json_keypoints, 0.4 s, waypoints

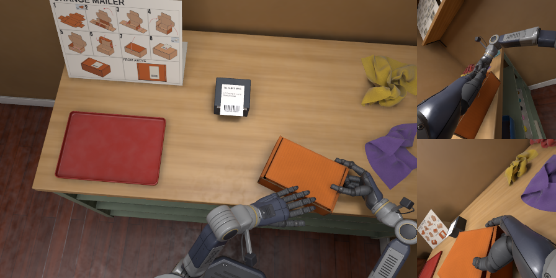R 567 -113 943, -6 98 -20, 97 2 -23, 81, tips 19 7 124, 24 101 125, 7 104 126, -10 40 66, -21 39 59. L 389 16 943, 21 -26 -94, -59 73 -34, 30, tips 56 -104 74, 27 -144 97, 4 -154 102, -18 -147 96, -40 -123 85. Base. Camera 191 168 1941, 32 12 -94, 37 -93 1
{"right": {"points": [574.4, -230.1, 966.5, 517.7, -113.6, 954.6, 615.5, -111.8, 931.1], "thumb": [19.2, 6.9, 124.3], "index": [23.6, 101.0, 125.5], "middle": [6.6, 103.9, 125.5], "ring": [-9.9, 40.4, 66.3], "little": [-21.2, 38.9, 59.5]}, "left": {"points": [363.3, 47.6, 1055.8, 374.4, 34.2, 934.5, 403.8, -2.5, 951.5], "thumb": [56.0, -103.6, 74.3], "index": [26.6, -143.5, 97.0], "middle": [4.4, -153.6, 101.6], "ring": [-18.4, -146.7, 95.5], "little": [-40.0, -122.8, 85.1]}, "base": [0.0, 0.0, 0.000]}

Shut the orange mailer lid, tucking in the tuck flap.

{"right": {"points": [574.9, -229.2, 964.8, 529.8, -112.5, 950.0, 604.6, -111.2, 932.2], "thumb": [15.7, 26.7, 122.6], "index": [23.6, 93.9, 126.5], "middle": [6.1, 95.7, 126.0], "ring": [-9.9, 40.4, 64.3], "little": [-21.2, 38.9, 58.5]}, "left": {"points": [399.4, 65.1, 1046.5, 410.0, 51.8, 925.1, 439.6, 15.0, 942.1], "thumb": [56.2, -103.1, 74.8], "index": [26.4, -142.7, 97.5], "middle": [4.7, -153.0, 101.4], "ring": [-17.9, -146.1, 95.7]}, "base": [0.1, 0.0, 0.000]}
